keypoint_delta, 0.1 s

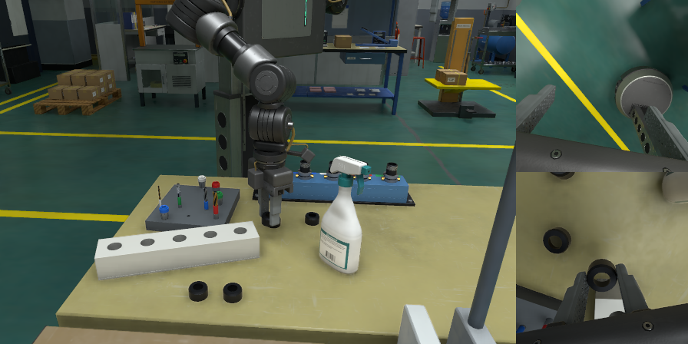R 26 437 778, 0 100 -1, 49 -1 -87, 34. L 648 62 1520, 0 100 0, -79 0 -61, 110. Base. Camera 503, 0 39 92, 100 0 0

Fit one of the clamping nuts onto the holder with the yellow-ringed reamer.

R500456500505500491495500508 L500500500500500500500500500 B500500500
